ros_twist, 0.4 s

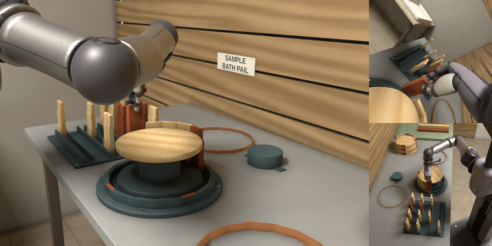R 325 -244 151, 3 7 -100, 45 89 7, 4, tips 12 30 104, 19 47 105, 5 46 105, -8 36 46. Base. Camera -395 -772 380, 84 46 -29, 48 -88 0

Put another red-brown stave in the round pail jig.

twist: {linear: {x: 0.001, y: -0.001, z: -0.021}, angular: {x: 0.01, y: 0.01, z: -0.02}}
gripper: {position: 0.000}
thumb: {thumb_x: 0.000, thumb_y: 0.000, thumb_z: 0.000}
index: {index_x: 0.000, index_y: 0.000, index_z: 0.000}
middle: {middle_x: 0.000, middle_y: 0.000, middle_z: 0.000}
ring: {ring_x: 0.000, ring_y: 0.000, ring_z: 0.000}
cmd_vel: {linear: {x: 0.000, y: 0.000}, angular: {z: 0.000}}
